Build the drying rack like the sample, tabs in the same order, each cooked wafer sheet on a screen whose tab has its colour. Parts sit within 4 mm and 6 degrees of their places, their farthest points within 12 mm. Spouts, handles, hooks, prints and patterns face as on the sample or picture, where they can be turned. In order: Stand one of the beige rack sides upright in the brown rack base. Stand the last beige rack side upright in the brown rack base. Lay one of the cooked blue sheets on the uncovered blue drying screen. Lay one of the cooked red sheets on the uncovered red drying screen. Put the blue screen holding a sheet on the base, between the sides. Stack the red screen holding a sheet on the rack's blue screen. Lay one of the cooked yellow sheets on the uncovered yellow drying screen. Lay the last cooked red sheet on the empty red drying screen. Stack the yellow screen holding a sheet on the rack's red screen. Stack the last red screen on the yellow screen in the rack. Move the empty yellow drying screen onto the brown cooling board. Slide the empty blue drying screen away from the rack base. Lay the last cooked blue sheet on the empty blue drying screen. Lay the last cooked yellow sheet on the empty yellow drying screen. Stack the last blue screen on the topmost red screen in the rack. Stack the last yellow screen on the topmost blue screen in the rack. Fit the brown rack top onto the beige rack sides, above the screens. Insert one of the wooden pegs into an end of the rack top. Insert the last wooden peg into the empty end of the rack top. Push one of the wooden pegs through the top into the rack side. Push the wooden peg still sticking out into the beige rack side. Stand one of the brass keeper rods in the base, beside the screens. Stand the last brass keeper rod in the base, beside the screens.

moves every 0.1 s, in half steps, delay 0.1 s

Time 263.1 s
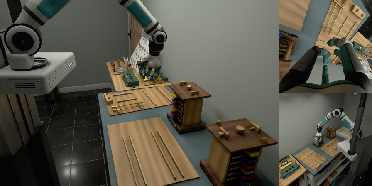C526 R506601512480595525516478596037t500511630i521493646m520528646r479528647l479493647e448474466

R388502573532456506500
R386498568533458504500
R386504568535458505500
R388516568535458503500t500500501
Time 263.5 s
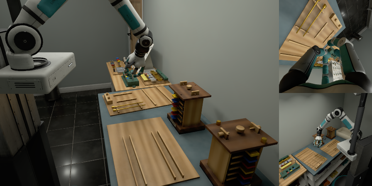C526 R482601528466587535487458590037t500511630i521493646m520528646r479528647l479493647e443471472

R398538570534462500500t500499501
R413564571532468500500t500499502
R427586568529472498500t500499502
R435600558523476496500t500500501
